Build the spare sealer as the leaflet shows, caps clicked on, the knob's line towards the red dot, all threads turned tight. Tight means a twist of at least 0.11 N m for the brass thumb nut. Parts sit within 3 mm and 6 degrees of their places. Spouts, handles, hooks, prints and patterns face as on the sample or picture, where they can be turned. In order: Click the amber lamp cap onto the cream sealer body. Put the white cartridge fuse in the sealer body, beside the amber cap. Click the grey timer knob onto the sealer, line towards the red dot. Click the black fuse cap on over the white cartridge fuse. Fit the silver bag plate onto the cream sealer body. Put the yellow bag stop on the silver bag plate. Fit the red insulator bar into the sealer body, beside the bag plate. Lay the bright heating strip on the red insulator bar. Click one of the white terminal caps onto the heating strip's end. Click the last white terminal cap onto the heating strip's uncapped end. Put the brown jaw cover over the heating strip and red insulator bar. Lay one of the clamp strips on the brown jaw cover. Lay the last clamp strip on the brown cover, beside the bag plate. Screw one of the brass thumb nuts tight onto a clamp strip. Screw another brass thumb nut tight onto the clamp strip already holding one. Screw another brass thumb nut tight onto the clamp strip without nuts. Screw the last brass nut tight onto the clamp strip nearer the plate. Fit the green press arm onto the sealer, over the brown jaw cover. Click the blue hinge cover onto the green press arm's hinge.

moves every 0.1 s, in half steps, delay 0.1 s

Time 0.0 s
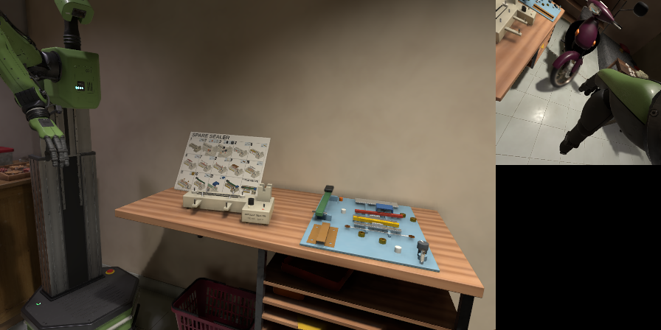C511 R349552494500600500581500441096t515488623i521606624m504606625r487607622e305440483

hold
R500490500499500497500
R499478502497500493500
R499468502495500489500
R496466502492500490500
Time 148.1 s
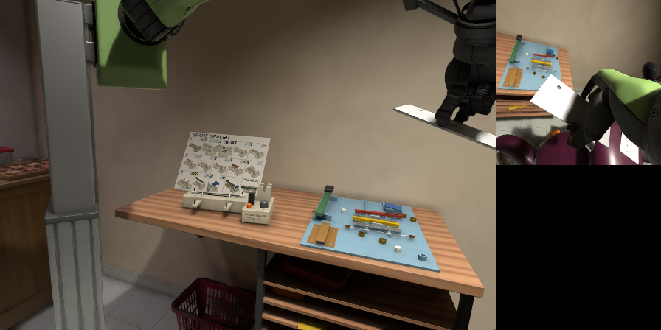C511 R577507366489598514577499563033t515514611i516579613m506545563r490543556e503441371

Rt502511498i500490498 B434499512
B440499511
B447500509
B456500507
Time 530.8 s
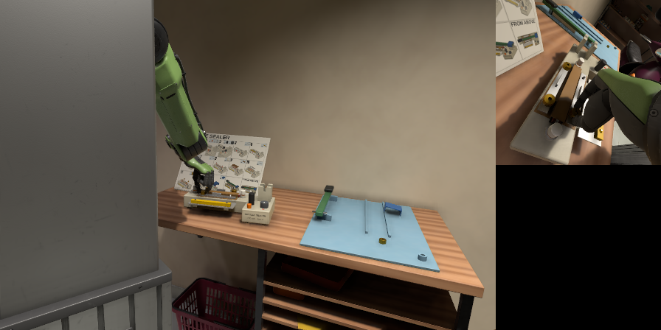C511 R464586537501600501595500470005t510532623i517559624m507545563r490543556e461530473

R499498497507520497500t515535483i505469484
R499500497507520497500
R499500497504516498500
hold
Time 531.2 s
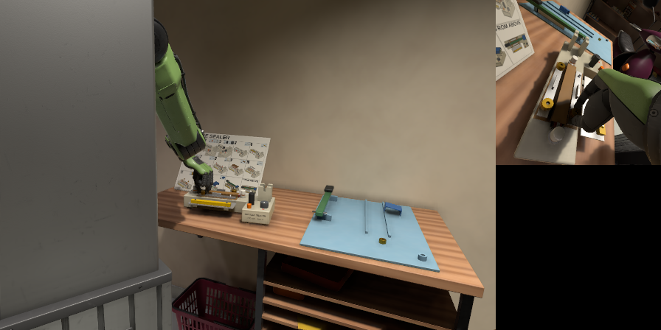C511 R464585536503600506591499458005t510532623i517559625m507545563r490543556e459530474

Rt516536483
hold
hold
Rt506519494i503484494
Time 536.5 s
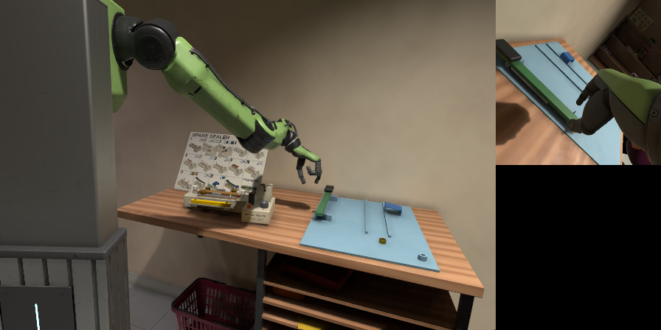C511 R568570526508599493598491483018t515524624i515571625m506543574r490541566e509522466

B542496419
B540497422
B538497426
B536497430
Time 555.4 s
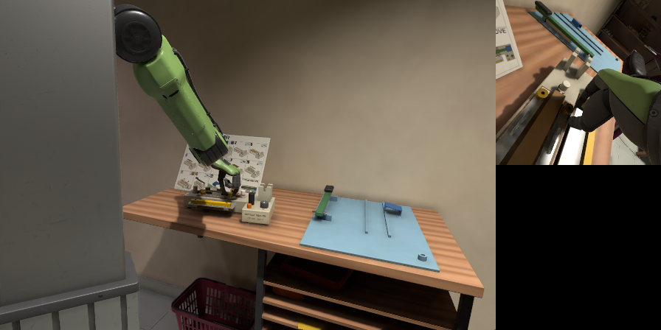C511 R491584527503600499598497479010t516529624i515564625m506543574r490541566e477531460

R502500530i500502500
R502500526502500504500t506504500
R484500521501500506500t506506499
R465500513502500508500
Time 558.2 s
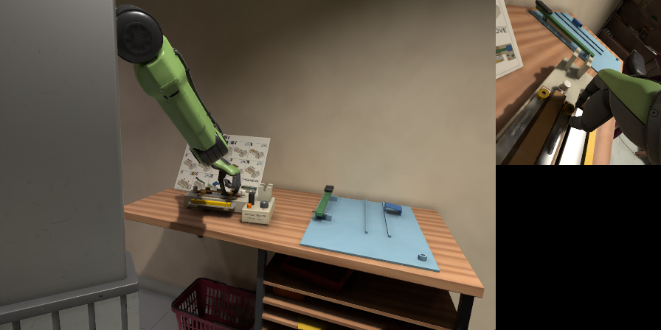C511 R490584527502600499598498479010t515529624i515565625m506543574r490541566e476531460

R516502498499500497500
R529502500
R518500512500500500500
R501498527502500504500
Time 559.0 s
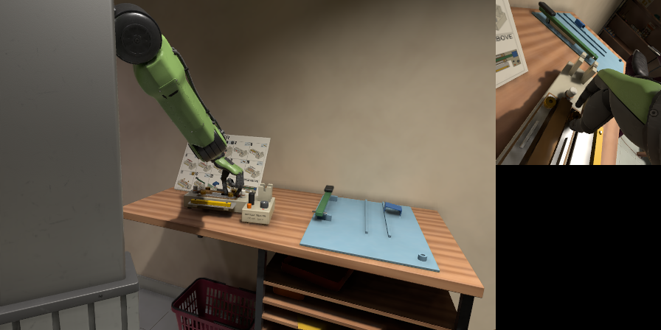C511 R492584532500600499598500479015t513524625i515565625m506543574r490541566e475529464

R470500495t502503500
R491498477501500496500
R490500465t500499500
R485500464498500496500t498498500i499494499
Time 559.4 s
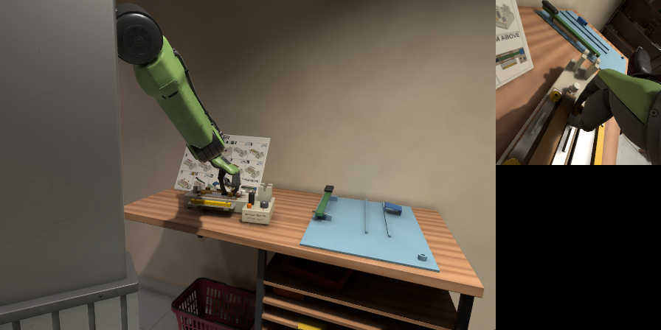C511 R489584532499600501598502479011t517531624i515570626m506543574r490541566e474530463

R511498476496500495500i500493499
R542498491497500493500
R537500513i500499500
R511502527501500503500i500501500
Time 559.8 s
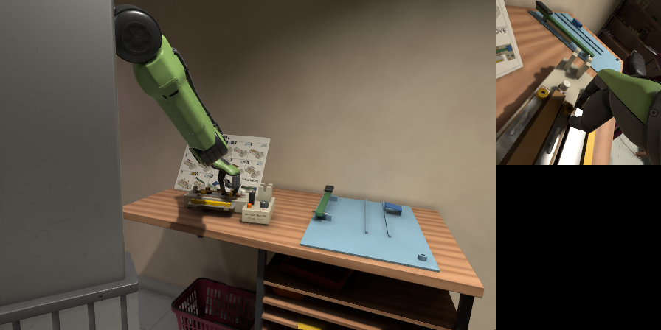C511 R491584527503600499598497479009t515529624i515564625m506543574r490541566e477531460

R502500530501500506500i500502500
R501500527502500504500t507504500
R486502522503500507500t507505500
R465502513503500507500t505506499
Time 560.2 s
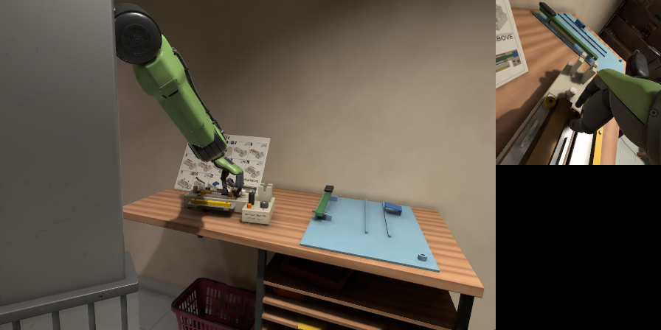C511 R492584532500600500598500479015t513524625i515565625m506543574r490541566e475529464

R471500493501500503500t501502500
R489496476501500496500
R490500465t499502500i500494499
R484500466498500496500t499506499i500489498m500500497r500500497
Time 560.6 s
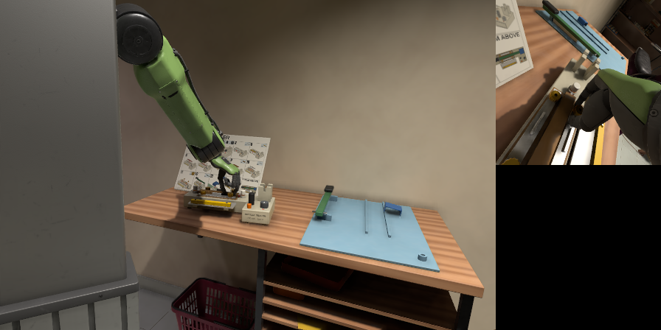C511 R488584532499600501598501479012t516530624i515570626m506543574r490541566e474530463

R511500476497500493500i501489498
R543498492498500492500t499496501i500498500m500500501r500500501
R537500513498502496500
R511500527499502504500
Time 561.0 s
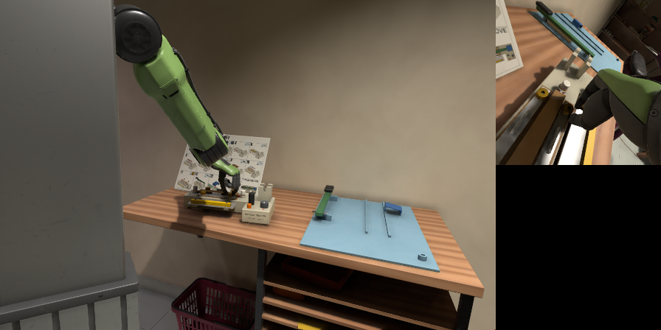C511 R491584527503600500598497479004t515533624i516561624m506543572r490541564e478531460

R501502532501500506500t504501499
R501500527502500504500t507503499
R484500521503500507500t507505499
R465500513503500507500t505505499
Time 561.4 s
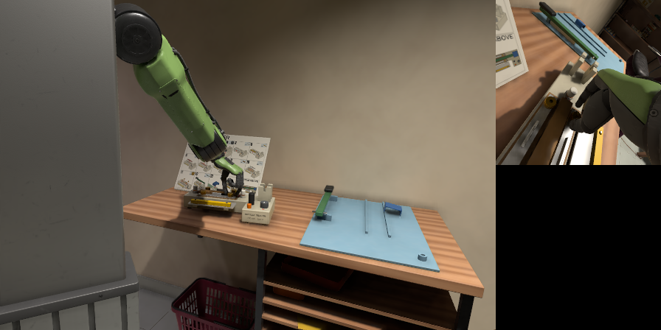C511 R492584532500600500598500479015t513525625i515565626m506543574r490541566e475529464

R471500493t501502500
R491498477501500496500
R490500465t499499501
R484500463498500496500i500494499
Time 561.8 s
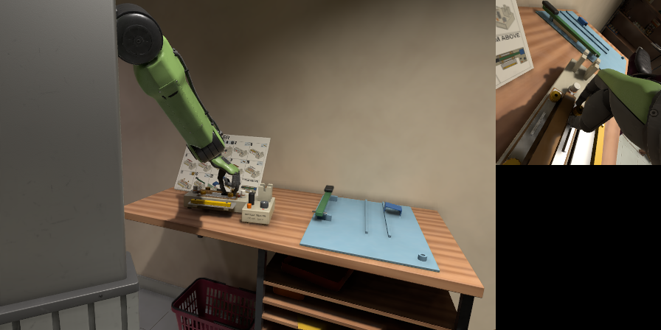C511 R489584532499600501598502479012t516529624i515570626m506543574r490541566e474530463

R509500475497500493500t499499500i500493498
R542500491497500493500i500494499
R539500514i500499500
R513500528499500504500i500501500
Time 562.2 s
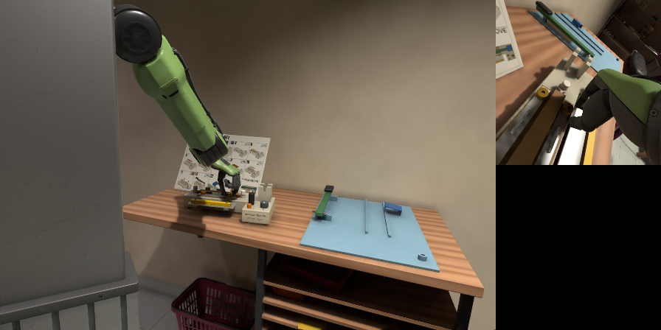C511 R491584527503600499598497479010t515528624i515564625m506543574r490541566e477531460

R502500530501500506500i500502500
R501500524502500504500t506505500
R484500521504500505500t506506500
R465500513503500507500t504506499
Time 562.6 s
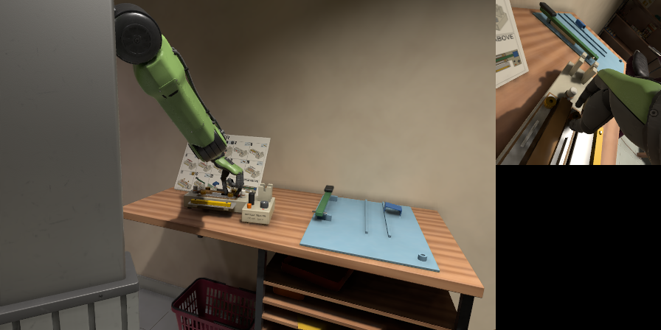C511 R492584532500600500598500479015t513524625i515565625m506543574r490541566e475529464

R471500493501500503500t501502499
R489498476499500497500t501500500
R490500465499502494500t500499500i500496499
R485500464498502496500t499498500i500494499
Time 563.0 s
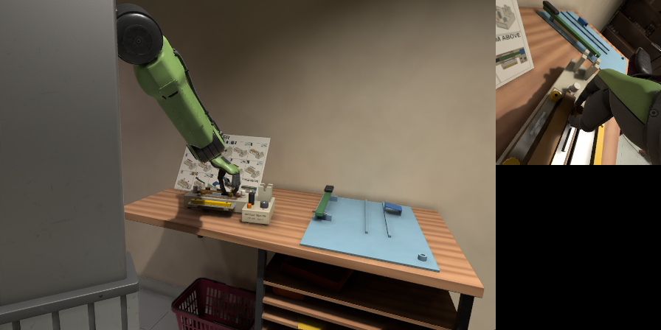C511 R488584532499600501598502479012t516530624i515570626m506543574r490541566e474530463

R511500476497500493500t499499500i500493499
R542500491497500493500i500494499
R537502513i499499500
R511500527499500504500i500501500
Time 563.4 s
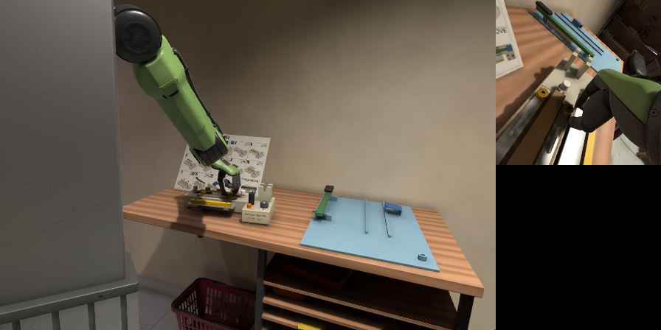C511 R491584527503600499598497479010t515529624i515564625m506543574r490541566e477531460

R502500530501500506500
R501500527502500504500t506504500
R484502521504500505500t507505500
R465500513503500507500t505505500
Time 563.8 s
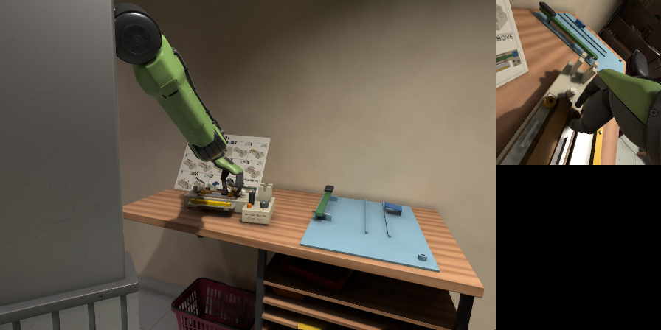C511 R492584532500600500598500479014t513525625i515565625m506543574r490541566e475529464

R471500493501500503500t501501500
R491498477501500496500
R490500465499500494500t499499500
R483500465498500496500t499499500i499494499
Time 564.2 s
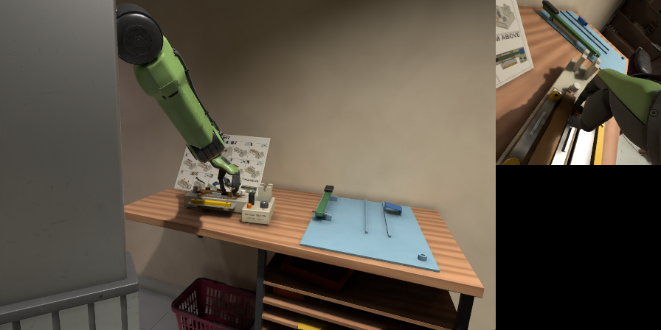C511 R488584532499600501598502479012t516529624i516570626m506543574r490541566e474530463

R509498475497500493500i500493499
R543500492498502492500i500494499
R539500514499502497500i500499500
R510502528499500504500i500501500
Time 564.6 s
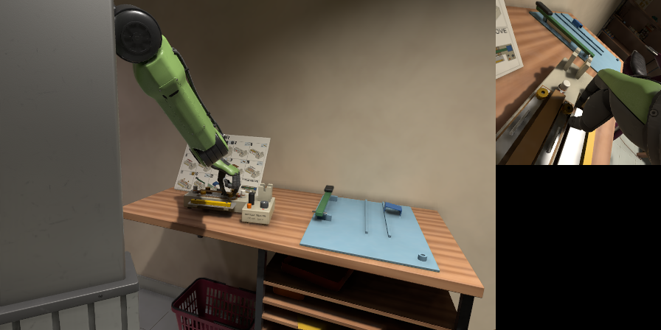C511 R491584527503600500598497479010t516529624i515564625m506543574r490541566e477531460

R500500529501500506500
R501500524502500504500t506504500
R485500519501500506500t505505499
R465500513503500507500t504505499
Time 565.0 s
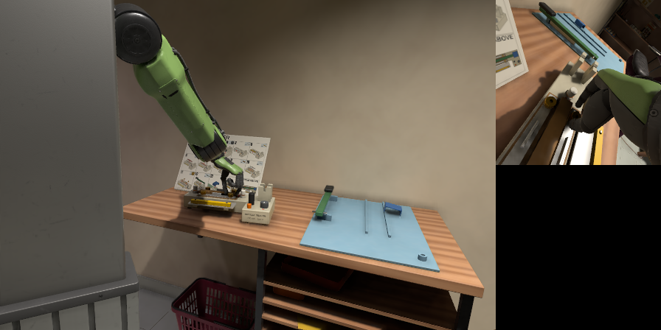C511 R492584532500600500598500479014t514525625i515565625m506543574r490541566e475529464

R470500495501500503500t501501500
R491498477501500496500
R490500465t499499500
R484500463498500496500i500494499
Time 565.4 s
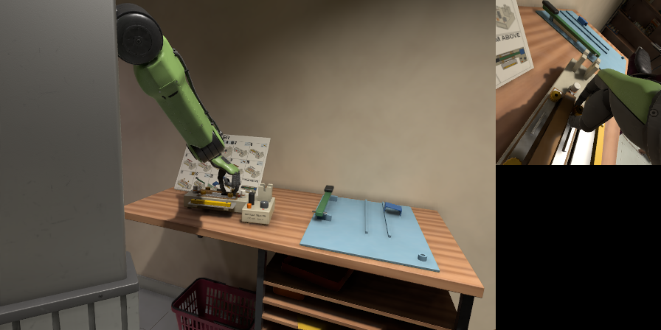C511 R488584532498600501598502479013t516529624i515570626m506543574r490541566e474530463

R509500475497500493500t499499500i500493499
R542500491497500493500i500493499
R539500514i499499500
R513500528499500504500i500501500
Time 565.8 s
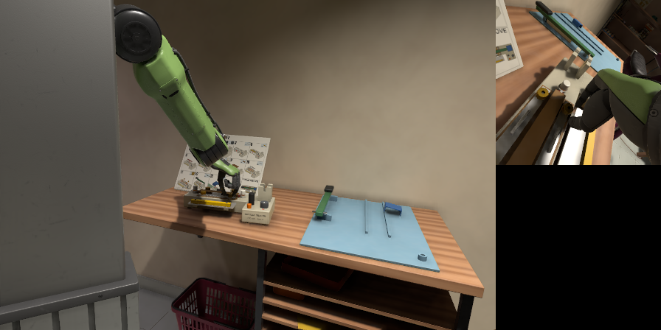C511 R491584527503600499598497479010t516528624i515564625m506543574r490541566e477531460

R500500529501500506500i500502500
R501500524502500504500t506505500
R484502521504500505500
R464500515504500508500t503505499
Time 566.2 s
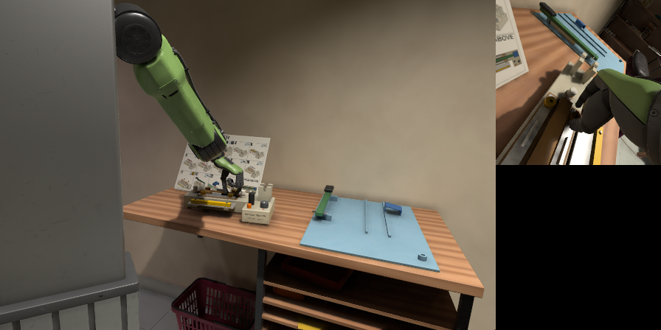C511 R492584532500600500598500479013t514525625i515565625m506543574r490541566e475529464

R466500509503500507500
Rt502500500
Rt500498501
Rt498498500i500493499
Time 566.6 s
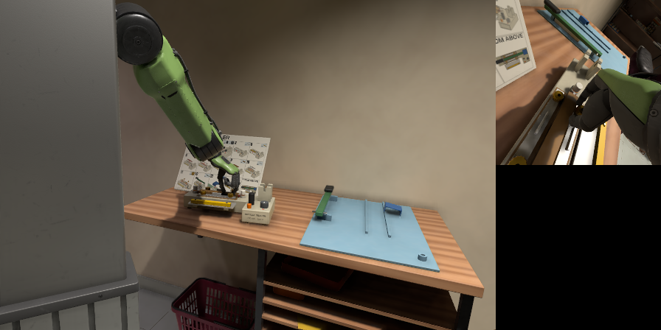C511 R488584534496600501598504479012t517530624i515570626m506543574r490541566e473529465

R497500498500500500500i500492499
R500500486499500497500i501491499
R503500471497500493500i501491499
R492502461i501491498
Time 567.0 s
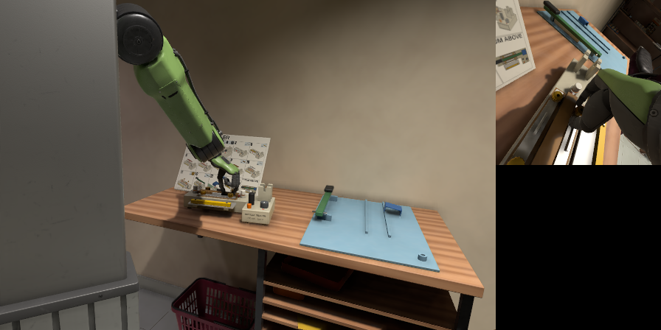C511 R488584533498600501598502479013t515528624i515569626m506543574r490541566e473529464

R482500462498500496500i500490498
R506498476499500494500i500489498
R540500493498500492500i501491498
R539502514498500496500i500499500
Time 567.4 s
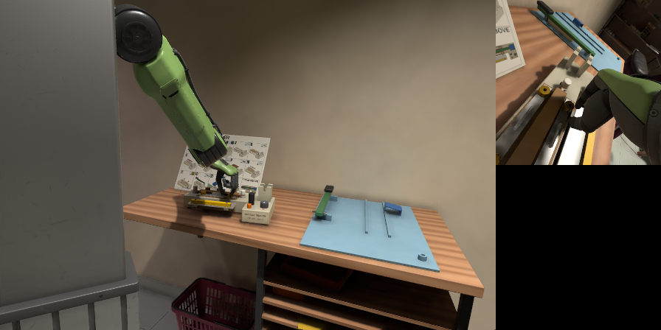C511 R489584527502600500598498479008t515528624i516560625m506543574r490541566e476532460

R511502527499500504500i499505501
R500500529501500506500t503503500i499506501
R501500524502500504500t506504500
R485500519501502506500t506505500
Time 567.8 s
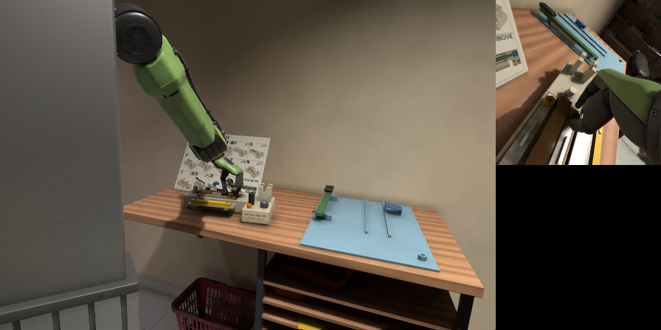C511 R492584532500600500598500480014t512525624i515563625m506543574r490541566e476529463

R465500513503500507500t504505500
R470500495501500503500t501501500i500501500
R489498476501500496500
R490500465
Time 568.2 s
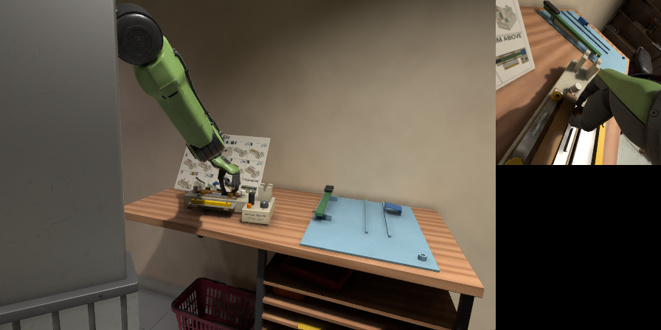C511 R488584533498600501598502479012t516530624i515570626m506543574r490541566e473529464

R484500463498500496500t499499500i500494499
R509500475497500493500t499499500i500493499
R542500491497500493500i500494499
R539502514i500498500
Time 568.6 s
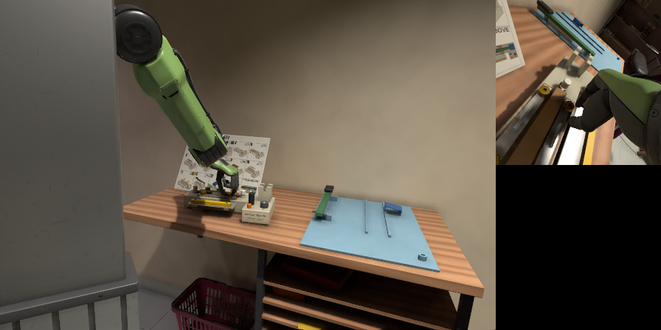C511 R489584527502600500598498479010t515529624i515565625m506543574r490541566e476532460

R511500527499500504500i500501500
R500500529501500506500
R500500526502500504500t507503500
R484502521504502505500t506504500
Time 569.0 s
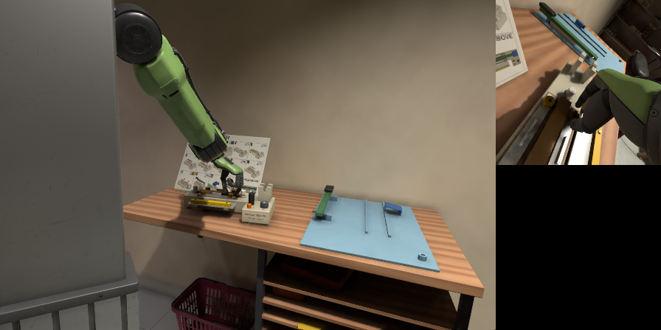C511 R492584532500600500598500480014t513525625i515565625m506543574r490541566e476529463

R465502513503500507500t504504500
R471500493501500503500t501501500
R489498476501500496500
R490500465
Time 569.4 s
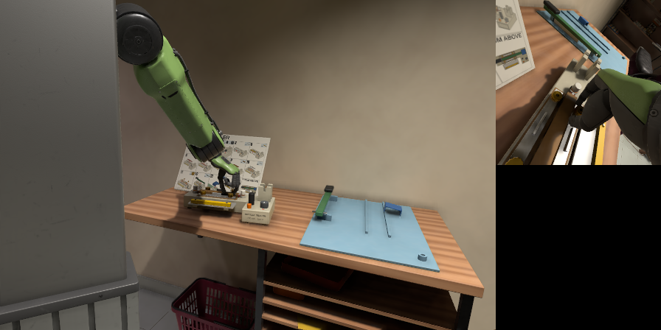C511 R488584533498600501598502479012t516530624i516570626m506543574r490541566e473529465

R484500463498500496500t499499500i499493499
R509498475496500495500i500492499
R542500491496500492500i500493499
R539500514499500497500i500499500
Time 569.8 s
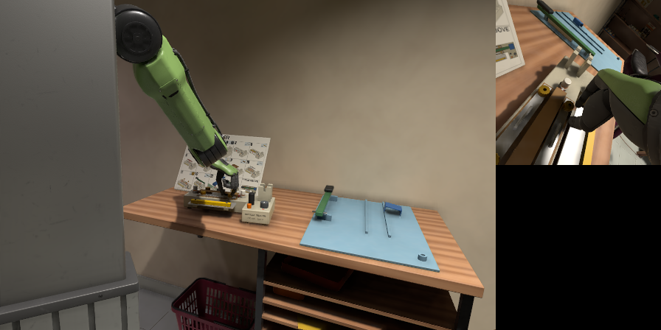C511 R489584527502600499598498479010t516529624i515564625m506543574r490541566e476532460

R513502528502500504500i500502500
R500500529
R500500526502500504500t507503500
R484502521501502506500t507504500
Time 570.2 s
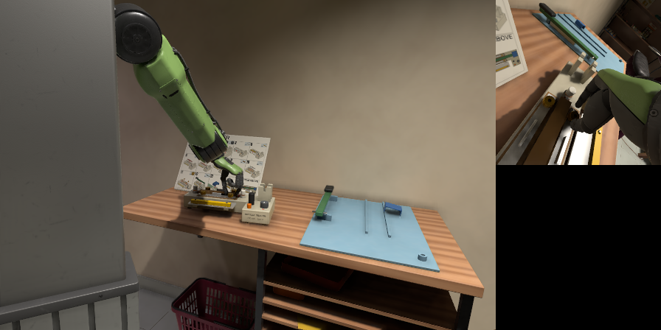C511 R492584532500600500598500480014t512525625i515565625m506543574r490541566e476529463

R464502515502500508500t505504499
R471500493501500503500t502501500
R490496475501500496500
R490500465t499499500
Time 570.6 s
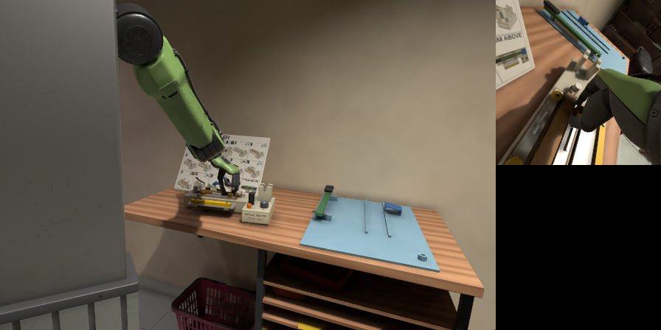C511 R488584533498600501598502479012t517529624i516570626m506543574r490541566e473529465

R485502461498500496500i499494499
R509498475499500494500i499492499
R542498491497502493500i500493499
R537500513i500499500
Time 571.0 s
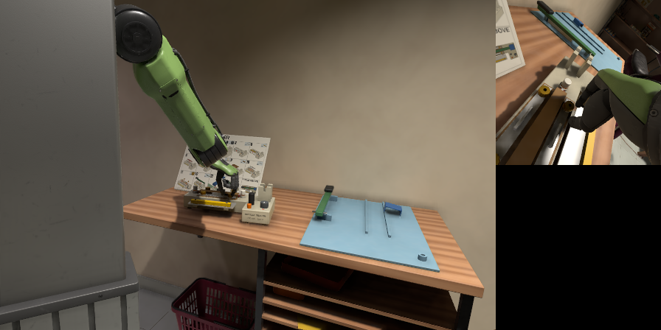C511 R489584527502600500598498479010t516529624i515564625m506543574r490541566e476532460

R511502527499500504500i500501500
R500502529t502502500i500502500
R501500524502500504500t506503500
R484502521503500507500t505504500
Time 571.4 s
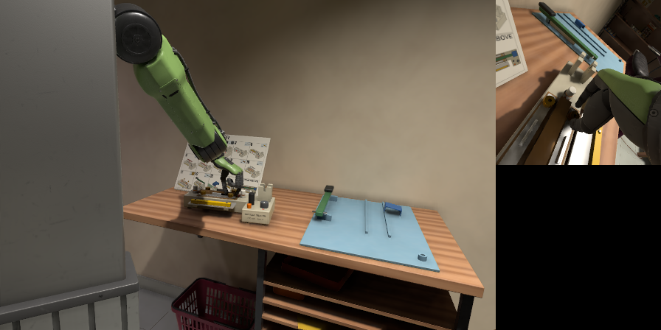C511 R492584532500600500598500479013t512525624i515565625m506543574r490541566e476529463

R465502513503500507500
R471500493t501501500
R492498476501500496500
R490500465t500499500i500495499
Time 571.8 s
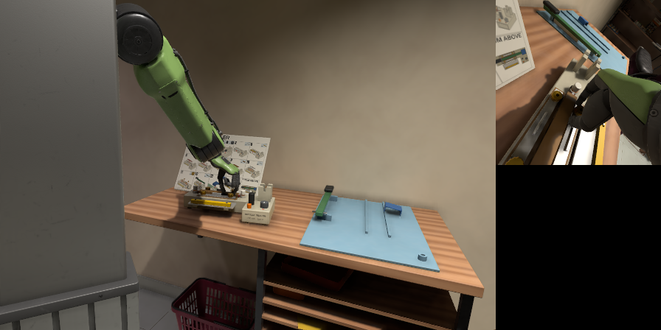C511 R488584533498600502598502479012t516530624i516570626m506543574r490541566e473529464

R482500462498500496500t499499500i499494499
R494498477498500496500i500492499
R515500491498500496500i500492499
R520502499i500498499
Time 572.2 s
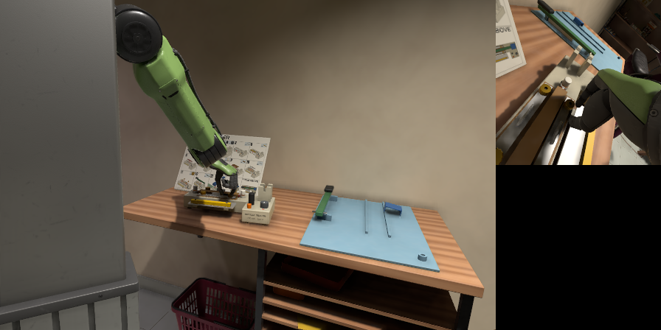C511 R487584527501600500598499479010t515529624i515564625m506543574r490541566e476532460

Ri500501500
R503498499i500503500
hold
hold
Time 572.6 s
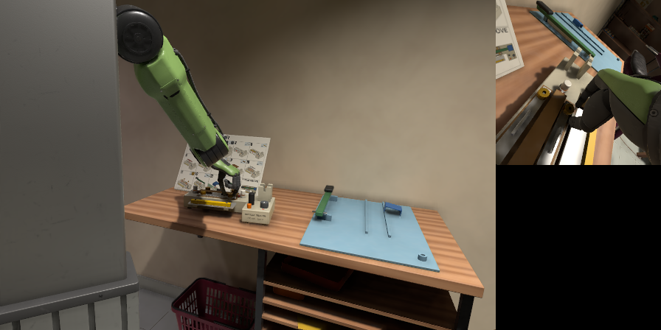C511 R489584527502600500598498479010t515528624i515564625m506543574r490541566e477532460

hold
R502500508496486502500t500498500i500502500
R503500517492472504500
R505500518489462502500
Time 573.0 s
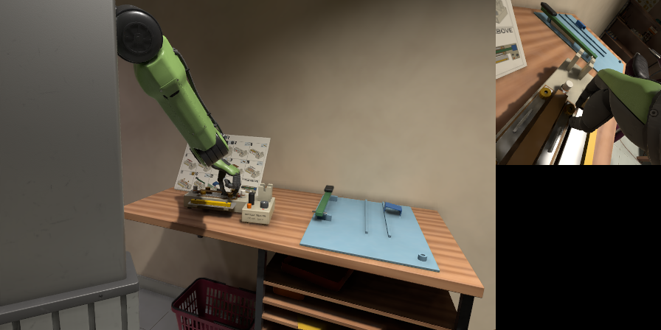C511 R490584528501600498599499486012t515528624i516566625m506543574r490541566e477531460

R503502517489458502500
R502504511492462502500
R499506504496472499500
R500504500498484499500
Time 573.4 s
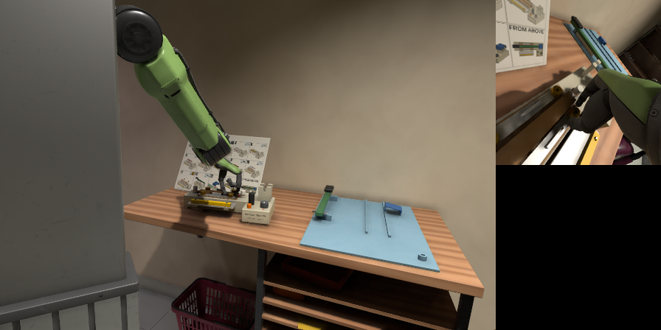C511 R490585531501600491599500512014t515527624i516567625m506543574r490541566e479531459

hold
hold
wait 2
Rt500504500i500498500
Rt500505500i500497500
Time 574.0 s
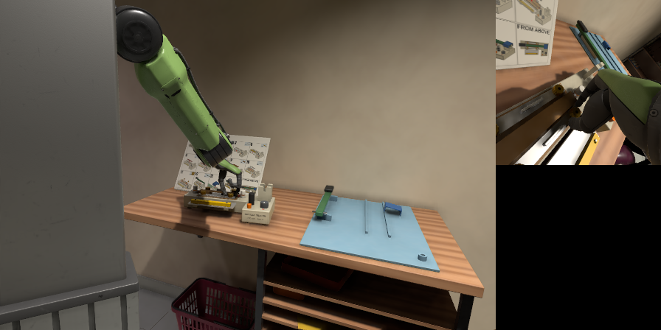C511 R490585531502600491599500517013t515527624i516567625m506543574r490541566e480531458

hold
Rt500499500i500497500
Ri500497500
R501500498500502500500i500497500
R501500498500508500500t500507498i500495498r500500499
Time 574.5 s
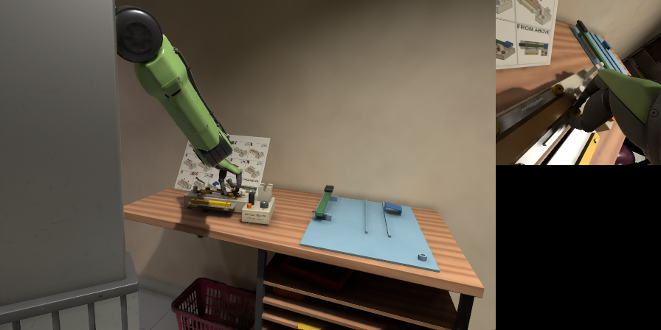C511 R490585531502600491599500517010t515528624i516563625m506543574r490541566e479531458

R498500499502514501500t502522493i503482493m500500497r500500497
R498500499504516501500t504534486i506471486
R498498499507518500500t504535484i506468484m500500497r500500497
R501498498504518501500m500500497r500500497
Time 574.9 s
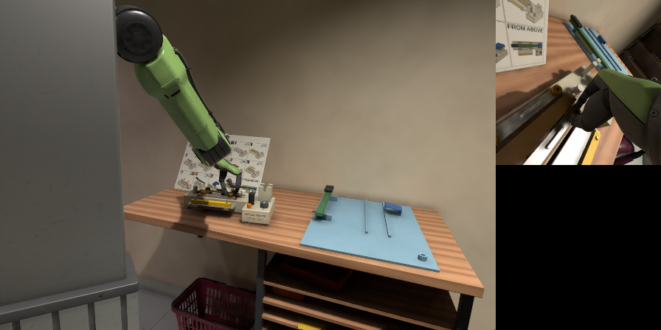C511 R490585531501600493600500507005t515532624i516561624m507543572r490541564e478531459

R501498498504518501500m500500497
R500498500504518501500m500500497r500500497
R498498499504518501500t505534484m500500497
R499498497504518501500m500500497r500501497
